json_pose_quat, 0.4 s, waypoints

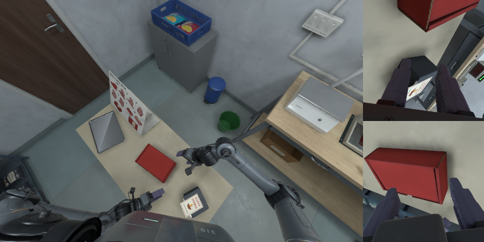R 272 4 187, -5 51 -86, -37 -81 -45, 70. L 63 107 113, 40 -69 -60, 60 -30 74, 36. Base. Head 9 69. Camera 215 8 916, 36 5 -93, 15 -99 0
{"right": {"position": [0.272, 0.004, 0.187], "rotation": [0.253, -0.949, 0.176, 0.074], "gripper": 0.070}, "left": {"position": [0.063, 0.107, 0.113], "rotation": [0.446, 0.805, 0.390, 0.031], "gripper": 0.036}, "base": [0.000, 0.000, 0.000], "head": [0.150, 1.200]}

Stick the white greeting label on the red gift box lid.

{"right": {"position": [0.272, 0.004, 0.186]}, "left": {"position": [-0.002, 0.040, 0.110], "rotation": [0.595, 0.736, 0.288, 0.145]}, "base": [0.000, 0.000, -0.001], "head": [0.149, 1.200]}
